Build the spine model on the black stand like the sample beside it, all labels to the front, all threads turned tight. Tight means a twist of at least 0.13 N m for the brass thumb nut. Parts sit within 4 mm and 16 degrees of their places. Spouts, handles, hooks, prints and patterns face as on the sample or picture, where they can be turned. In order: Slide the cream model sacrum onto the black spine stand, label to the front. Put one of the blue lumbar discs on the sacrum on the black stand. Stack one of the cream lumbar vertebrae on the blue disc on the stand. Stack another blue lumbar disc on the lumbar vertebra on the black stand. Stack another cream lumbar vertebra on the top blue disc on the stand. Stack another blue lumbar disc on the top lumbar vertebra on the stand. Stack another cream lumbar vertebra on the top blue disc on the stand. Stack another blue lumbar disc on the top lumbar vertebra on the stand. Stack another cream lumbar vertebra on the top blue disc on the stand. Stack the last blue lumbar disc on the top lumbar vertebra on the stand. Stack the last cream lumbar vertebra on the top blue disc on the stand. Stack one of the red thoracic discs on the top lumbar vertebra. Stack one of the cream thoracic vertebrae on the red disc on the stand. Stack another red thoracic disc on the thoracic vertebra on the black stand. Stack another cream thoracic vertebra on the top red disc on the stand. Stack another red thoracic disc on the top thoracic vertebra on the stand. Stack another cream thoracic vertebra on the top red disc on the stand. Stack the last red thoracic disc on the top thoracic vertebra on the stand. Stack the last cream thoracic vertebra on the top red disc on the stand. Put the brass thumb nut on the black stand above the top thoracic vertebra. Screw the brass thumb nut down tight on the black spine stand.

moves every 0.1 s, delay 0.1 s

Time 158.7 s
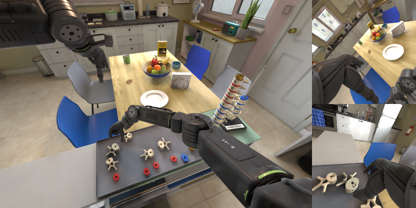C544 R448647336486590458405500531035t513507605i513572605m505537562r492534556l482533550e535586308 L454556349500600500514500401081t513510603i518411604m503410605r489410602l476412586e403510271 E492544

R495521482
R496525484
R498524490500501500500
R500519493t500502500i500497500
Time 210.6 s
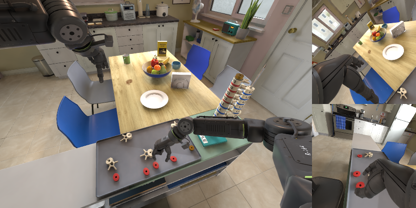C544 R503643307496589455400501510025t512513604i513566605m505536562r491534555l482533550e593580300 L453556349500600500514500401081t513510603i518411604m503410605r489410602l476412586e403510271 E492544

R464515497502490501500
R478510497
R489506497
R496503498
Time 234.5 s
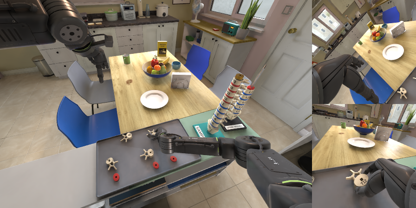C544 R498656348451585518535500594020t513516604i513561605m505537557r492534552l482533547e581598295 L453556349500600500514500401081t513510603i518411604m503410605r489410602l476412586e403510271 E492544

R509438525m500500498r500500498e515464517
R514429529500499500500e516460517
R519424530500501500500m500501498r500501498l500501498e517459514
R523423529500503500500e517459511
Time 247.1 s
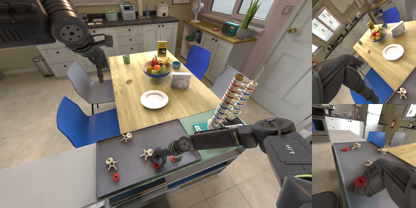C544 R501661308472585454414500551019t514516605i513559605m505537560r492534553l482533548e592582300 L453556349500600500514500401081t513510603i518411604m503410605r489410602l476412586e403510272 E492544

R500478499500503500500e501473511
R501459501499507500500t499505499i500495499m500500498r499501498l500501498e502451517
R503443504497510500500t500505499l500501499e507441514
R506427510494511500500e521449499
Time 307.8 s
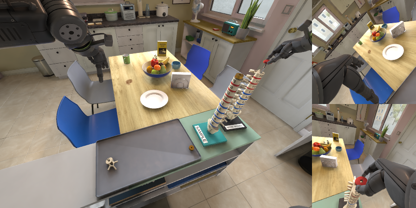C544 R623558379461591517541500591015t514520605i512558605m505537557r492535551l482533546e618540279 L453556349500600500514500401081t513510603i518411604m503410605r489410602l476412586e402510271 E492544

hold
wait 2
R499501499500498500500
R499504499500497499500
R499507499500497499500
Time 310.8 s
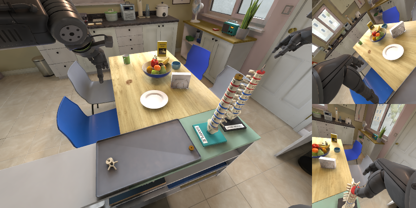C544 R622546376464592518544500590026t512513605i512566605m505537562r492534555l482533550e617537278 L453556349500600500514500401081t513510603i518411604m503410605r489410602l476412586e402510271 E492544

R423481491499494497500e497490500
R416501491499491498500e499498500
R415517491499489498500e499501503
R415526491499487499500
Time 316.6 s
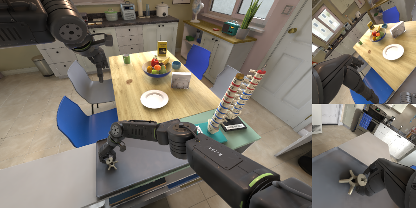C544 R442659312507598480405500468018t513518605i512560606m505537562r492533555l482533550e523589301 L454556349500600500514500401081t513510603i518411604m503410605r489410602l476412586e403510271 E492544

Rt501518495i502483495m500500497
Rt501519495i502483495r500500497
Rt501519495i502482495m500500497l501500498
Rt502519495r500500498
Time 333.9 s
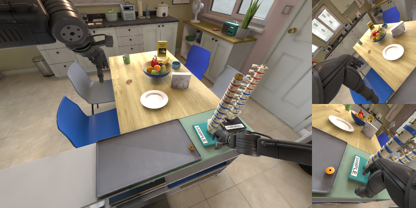C544 R571641327491600500509501600024t512514604i513565605m505536562r492534556l482533550e625558265 L453556349500600500514500401081t513510603i518411604m503410605r489410602l476412586e403510272 E492544

R462517505500497494500
R477511501500498496500
R488506499
R495503499
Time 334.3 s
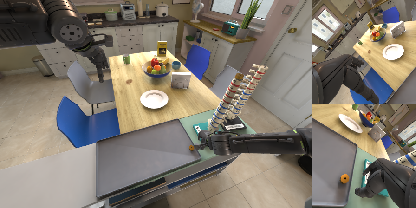C544 R557647329499600499506501600024t512514604i513565605m505536562r492534556l482533550e616562282 L453556349500600500514500401081t513510603i518411604m503410605r489410602l476412586e403510271 E492544

hold
hold
hold
hold
hold
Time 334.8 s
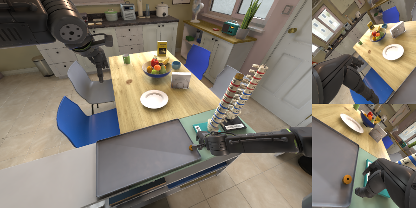C544 R556648329500600499505501600024t512514604i513565605m505536562r492534556l482533550e615563284 L453556349500600500514500401081t513510603i518411604m503410605r489410602l476412586e403510271 E492544

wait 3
R492506500
R485514500501500499500
R480522500
R481526500
R487524500
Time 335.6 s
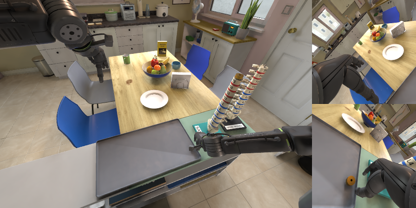C544 R553651330500600500505500600024t512514604i513565605m505536562r492534556l482533550e612566287 L453556349500600500514500401081t513510603i518411604m503410605r489410602l476412586e403510272 E492544

R493520499t501503500i500497500
R498513498t501505500i500495500
R499507498i500495500
R500503499t500505500i500495500
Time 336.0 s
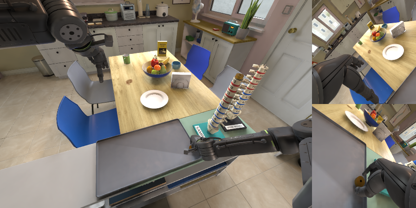C544 R550658330500600500505500600021t513516605i513562605m505536562r492534556l482533550e608570291 L453556349500600500514500401081t513510603i518411604m503410605r489410602l476412586e403510271 E492544

Rt500504500i500495500
Rt500504500i500494500
Rt499500500i500498500
Rt500507498i500493498r500500499
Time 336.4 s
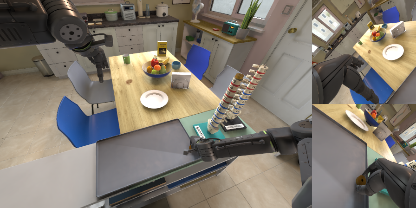C544 R550659330500600500505500600014t513520605i513558606m505536562r492534556l482533550e608571291 L453556349500600500514500401081t513510603i518411604m503410605r489410602l476412586e403510271 E492544

Rt501514496i502487496m500500498r500500498l500500498
Rt502519494i502483494m500500497r500500497l501500498
hold
R500497499t502518495i502483494m500500497r500500498l501500498
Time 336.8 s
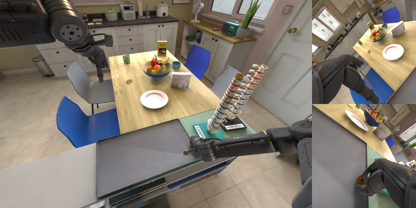C544 R550659330500600500505500600012t512522604i513556605m505537560r492534554l482533549e608571291 L453556349500600500514500401081t513510603i518411604m503410605r489410602l476412586e403510271 E492544

R499489499r500500498e501493501
R499477500500501500500m500500497r500500498l500500498e505487499
R499461503500502500500e508480497
R498448508500503500500m500500497r500500498l500500498e510474496
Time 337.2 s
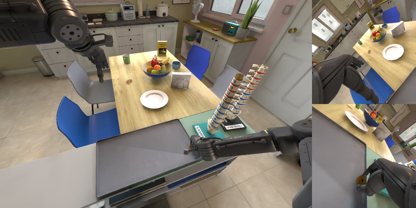C544 R550657330500600500506500600012t512522604i512555605m506537557r492533551l483533547e608569291 L453556349500600500514500401081t513510603i518411604m503410605r489410602l476412586e403510271 E492544

R497436516500503500500e509471496
R496428525500503500500e507468498
R496425533m500501498r500501498l500501498e503467501
R496424539e500467504
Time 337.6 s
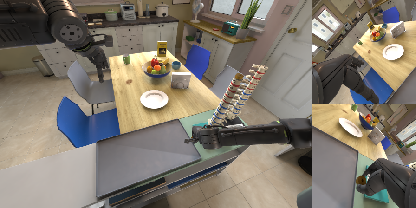C544 R549639334500600500509500600012t512522604i512555605m506537554r492533550l482533545e611561289 L453556349500600500514500401081t513510603i518411604m503410605r489410602l476412586e403510272 E492544

R497426544e497469505
R499427547500499500500e494471507
R502428549500498500500e493472507
R504429550500497500500r500501499l500501500e491472508
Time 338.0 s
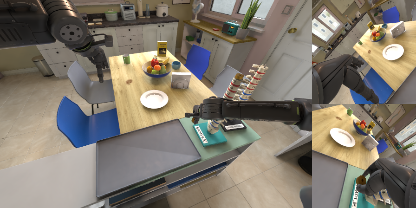C544 R548616348500600500510500600012t512522604i512555605m506538553r492534548l482534543e611551290 L453556349500600500514500401081t513510603i518411604m503410605r489410602l476412586e403510271 E492544

R508430550501496500500
R513430549501495500500
R519431547501494500500
R525431544501494500500r499501500
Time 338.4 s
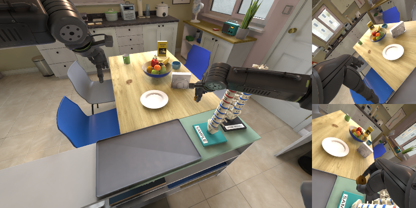C544 R551594364501600500506500600012t512522604i512555605m506538553r492535547l482535543e608543292 L453556349500600500514500401081t513510603i518411604m503410605r489410602l476412586e403510271 E492544

R533433540501494500500
R542434534501493500500e493483503
R551438526501493500500e497485499
R559443518501493500500e501486494
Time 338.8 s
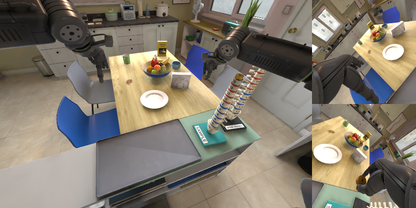C544 R560573378500600500499500600012t512522604i512555605m506538553r491536547l482535543e606537294 L453556349500600500514500401081t513510603i518411604m503410605r489410602l476412586e403510271 E492544

R567450508501495500500
R573457500501496500500
R577467492
R580476487500500499500
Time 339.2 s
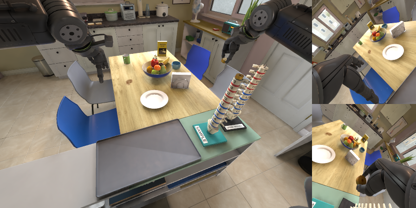C544 R580557382500600500493500600012t512522604i512555605m506538553r491536547l482535543e607534291 L453556349500600500514500401081t513510603i518411604m503410605r489410602l476412586e403510271 E492544

R580487484500502499500
R578496484500505499500e512503486
R569506489500508499500e508503491
R557512495500509499500
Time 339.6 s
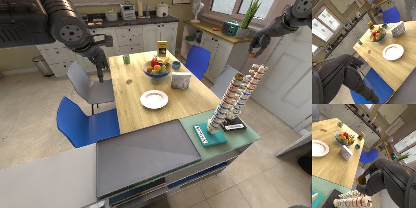C544 R605551379500600500494500600012t512522604i512555605m506538553r491536547l482535543e612535286 L453556349500600500514500401081t513510603i518411604m503410605r489410602l476412586e403510271 E492544

R541515501500509499500
R527514504500507499500
R515510504500505499500
hold
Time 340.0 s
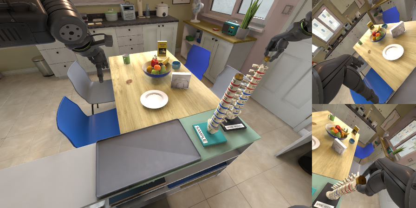C544 R621555378500600500503500600012t512522604i512555605m506538553r491536547l482535543e612536285 L453556349500600500514500401081t513510603i518411604m503410605r489410602l476412586e402510271 E492544

hold
hold
hold
hold
hold
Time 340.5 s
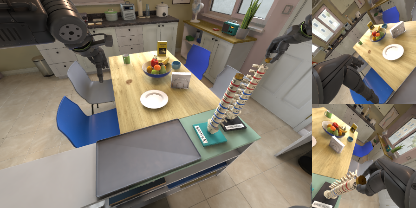C544 R623557379500600500505500600012t512522604i512555605m506538553r491536547l482535543e612536286 L453556349500600500514500401081t513510603i518411604m503410605r489410602l476412586e403510271 E492544

hold
R498499498
R497498498
hold
R498498498
hold
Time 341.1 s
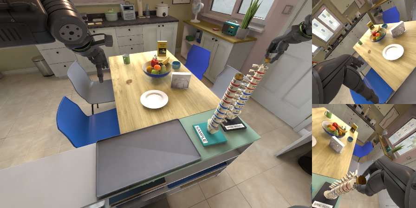C544 R623557379500600500505500600012t512522604i512555605m506538553r491536547l482535543e612536286 L453556349500600500514500401081t513510603i518411604m503410605r489410602l476412586e403510271 E492544

hold
R499500498
R498502497
R498504497
R498505497
R498506498500500501500
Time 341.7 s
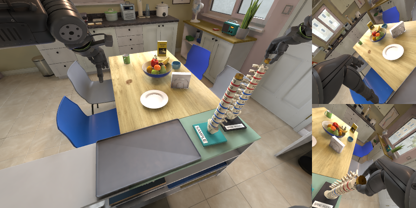C544 R622558379500600500505500600012t512522604i512555605m506538553r491536547l482535543e613536285 L453556349500600500514500401081t513510603i518411604m503410605r489410602l476412586e403510271 E492544

R499506498
R499507498
R499507498
R499505498
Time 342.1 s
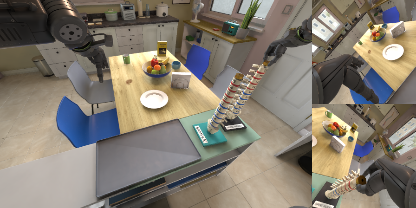C544 R622560379499600500505500600012t512522604i512556605m506538553r491536547l482535543e613538285 L453556349500600500514500401081t513510603i518411604m503410605r489410602l476412586e403510271 E492544

hold
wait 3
Rt501504499i501496499m500500501r500500501l500500501
Rt500496500i500504500m500500502
Rt498495500i501504500r500499502l500499502
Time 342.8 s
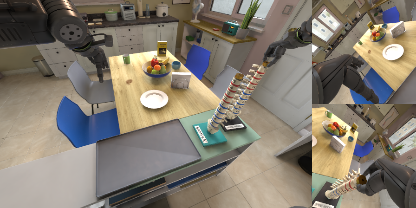C544 R622561379499600500505500600012t512522604i512557605m506538553r491536547l482535543e614538284 L453556349500600500514500401081t513510603i518411604m503410605r489410602l476412586e403510271 E492544

Rt493497500i506502500m500500502r500499502
Rt488502500i512498500m500500502
Rt486506500i514494500r500500502l501500501
Rt491508500i510493500m500500502l501500501
